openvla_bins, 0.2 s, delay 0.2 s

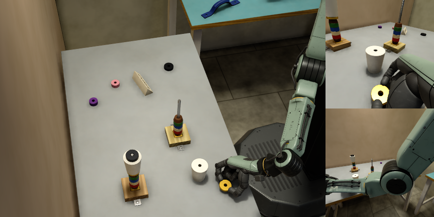R 216 272 1614, -41 77 48, -58 -63 52, 21, tips 23 28 129, 23 83 130, 8 53 79, -14 50 71. Camera 2228, 1 -64 -77

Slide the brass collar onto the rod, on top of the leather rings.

127 103 118 127 122 122 14 128 129 128 128 127 128 128 128 128 128 128 128
